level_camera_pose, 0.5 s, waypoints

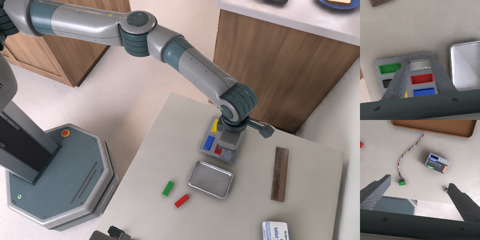R -154 632 -13, 0 100 0, -40 0 -92, 128. L 150 768 323, 9 100 -4, -41 0 -91, 45. Camera 791, -1 87 49, 100 1 0
R461658247500600500460500408128 L538692331509600496459500409045

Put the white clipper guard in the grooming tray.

L538692331509600496459500409060
